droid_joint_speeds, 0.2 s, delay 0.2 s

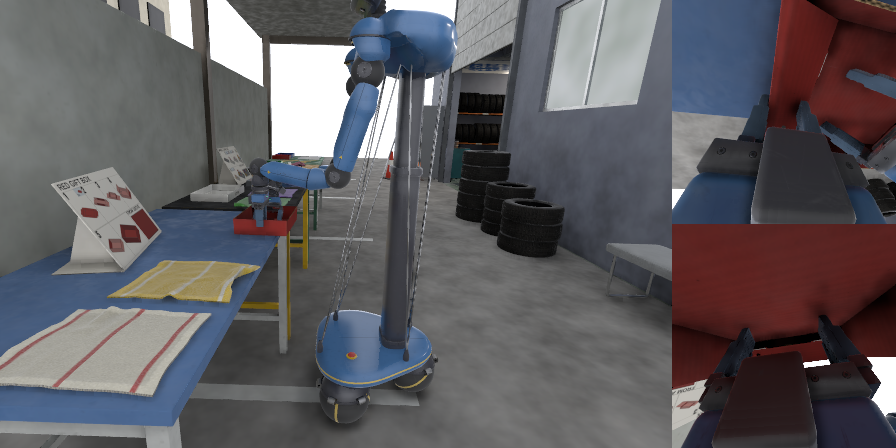R joints -8 6 78 43 -78 94, 468 -12 821, 4 67 -74, -100 6 0, 93. L joints -17 9 90 3 -98 14, 472 85 852, 0 -5 -100, -6 -100 5, 42. Torso joints 751. Base. Camera 195 1505 1232, -2 -97 -26, -100 1 3

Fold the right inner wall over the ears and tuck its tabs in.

[-0.01, -0.01, 0.02, 0.00, 0.00, 0.01, 0.01, 0.03, -0.01, -0.05, 0.06, 0.07, -0.03, 0.58, 0.000, 0.000, 0.000, 0.00]
